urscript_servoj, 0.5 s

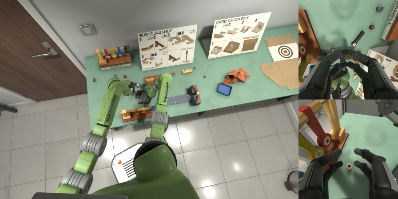R joints 38 14 35 29 99 -146 22, 455 -300 918, -2 79 -61, 100 3 0, 30, tips 18 -23 147, 18 23 147, -18 23 147, -18 -23 146. L joints -44 31 34 35 36 -95 -128, 527 -274 1012, 16 -32 -93, 92 -30 26, 0, tips 19 6 146, 18 -7 146, -18 -8 146, -18 5 146. Torso joints 832. Base. Camera 133 -204 2052, 25 -13 -96, -46 -89 0
servoj([0.6668, 0.2424, 0.6118, 0.5111, 1.7234, -2.5399, 0.3885]) # right
rq_move(194) # right
set_thumb([0.018, -0.023, 0.147]) # right
set_index([0.018, 0.023, 0.147]) # right
set_middle([-0.018, 0.023, 0.147]) # right
set_ring([-0.018, -0.023, 0.146]) # right
servoj([-0.7643, 0.5373, 0.5873, 0.6100, 0.6237, -1.6562, -2.2261]) # left
rq_move(255) # left
set_thumb([0.019, 0.006, 0.146]) # left
set_index([0.018, -0.007, 0.146]) # left
set_middle([-0.018, -0.008, 0.146]) # left
set_ring([-0.018, 0.005, 0.146]) # left
set_torso([0.832])
set_base([0.000, 0.000, 0.0000])

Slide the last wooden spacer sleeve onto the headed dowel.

servoj([0.6681, 0.2948, 0.5220, 0.5214, 1.6734, -2.4859, 0.3226]) # right
rq_move(195) # right
servoj([-0.7640, 0.5399, 0.5851, 0.6081, 0.6236, -1.6550, -2.2270]) # left
set_thumb([0.019, 0.003, 0.145]) # left
set_index([0.018, -0.003, 0.144]) # left
set_middle([-0.018, -0.005, 0.144]) # left
set_ring([-0.018, 0.001, 0.145]) # left
set_base([0.000, 0.000, -0.0002])
